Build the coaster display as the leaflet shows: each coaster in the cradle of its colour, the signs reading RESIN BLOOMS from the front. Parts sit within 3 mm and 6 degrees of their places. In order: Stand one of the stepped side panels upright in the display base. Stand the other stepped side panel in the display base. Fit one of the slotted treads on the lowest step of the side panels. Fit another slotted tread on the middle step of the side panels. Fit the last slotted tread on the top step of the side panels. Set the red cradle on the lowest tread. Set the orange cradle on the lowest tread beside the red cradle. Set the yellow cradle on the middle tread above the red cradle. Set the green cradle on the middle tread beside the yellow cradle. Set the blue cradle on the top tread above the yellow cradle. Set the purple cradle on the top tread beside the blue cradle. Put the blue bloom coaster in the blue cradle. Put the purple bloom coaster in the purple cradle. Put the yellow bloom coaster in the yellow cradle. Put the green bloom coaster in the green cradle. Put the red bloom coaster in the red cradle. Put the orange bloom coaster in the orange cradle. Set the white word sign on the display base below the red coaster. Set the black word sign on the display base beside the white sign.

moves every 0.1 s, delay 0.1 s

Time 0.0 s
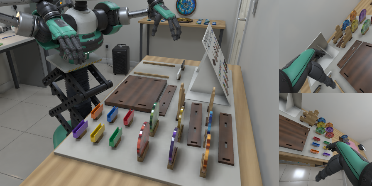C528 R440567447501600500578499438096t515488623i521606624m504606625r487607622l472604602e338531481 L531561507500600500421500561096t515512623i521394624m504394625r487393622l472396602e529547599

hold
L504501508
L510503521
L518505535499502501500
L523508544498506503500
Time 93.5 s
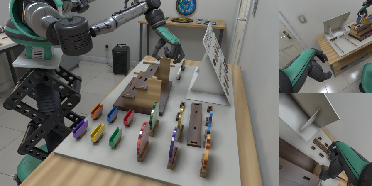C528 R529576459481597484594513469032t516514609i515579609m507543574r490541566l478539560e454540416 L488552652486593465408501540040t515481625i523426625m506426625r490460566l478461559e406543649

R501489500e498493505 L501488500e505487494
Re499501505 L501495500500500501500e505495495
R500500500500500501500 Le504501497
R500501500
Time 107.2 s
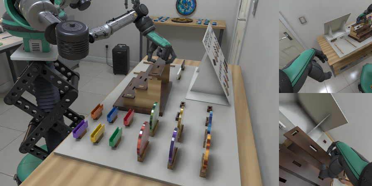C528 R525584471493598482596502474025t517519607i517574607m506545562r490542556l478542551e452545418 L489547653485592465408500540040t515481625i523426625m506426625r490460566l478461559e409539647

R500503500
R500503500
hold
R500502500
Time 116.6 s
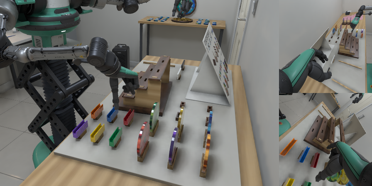C528 R490597421518598492543499590072t515488623i515606624m506543574r490540566l479539560e394552418 L555547570466592483455500589040t515481625i523426625m506426625r490460566l478461559e489539617

R507526504
R504522503
R501512501500500500500
R500505500
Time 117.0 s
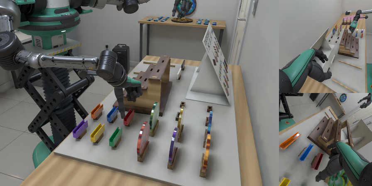C528 R493606422519598494533500595072t515488623i515606624m506543574r490540566l479539560e399555422 L555547570466592483455500589040t515481625i523426625m506426625r490460566l478461559e489539617

R500503500
hold
hold
hold
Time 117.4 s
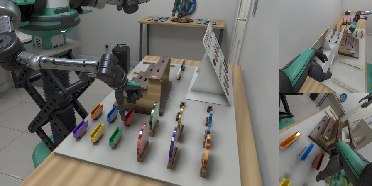C528 R493608422519598494533500595072t515488623i515606624m506543574r490540566l479539560e400556422 L555547570466592483455500589040t515481625i523426625m506426625r490460566l478461559e489539617

hold
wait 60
R499508500t501509502i500491502e500499499
R499515499499500500500t501515502i500485502
R499518499t500516501i499484501
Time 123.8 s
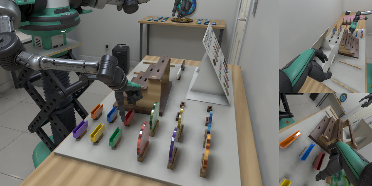C528 R493609422520598494533499595069t515489623i515604624m506543574r490540566l479539560e400555422 L555547570466592483455500589040t515481625i523426625m506426625r490460566l478461559e489539617

R500514500t500511500i500488500
R499508500t500509500i500489500
Rt500502500i500499500
Rt500508500i500493500m500500499r500500499l500500499
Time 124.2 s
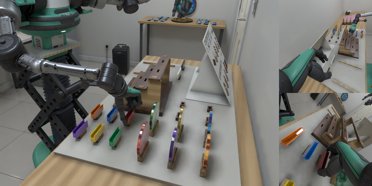C528 R493615422519598493533500595045t515505625i515587625m506543574r490540566l479539560e400557423 L555547570466592483455500589040t515481625i523426625m506426625r490460566l478461559e489539617

Rt500517500i501486500m500500497r500500497l500500497
Rt501522499i502480499l501500497
R500500500m500500497r500500497
Rt502521498i502479498m500500497r500500497l501501498
Rm500500497l501500498
